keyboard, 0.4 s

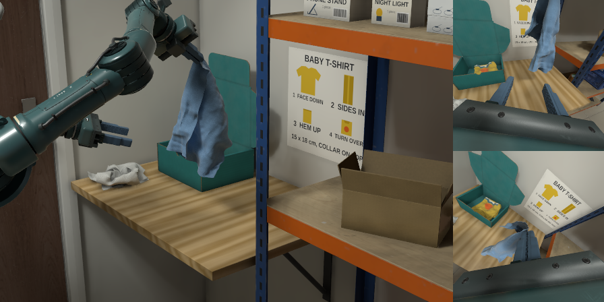R -76 310 1681, 57 60 56, 80 -57 -20, 2. L -269 517 1694, 91 31 28, 25 15 -96, 60. Base. Camera 754, 0 31 95, 100 1 0

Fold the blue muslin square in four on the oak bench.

R> x2 L> d15 r16 w29 i12 e7
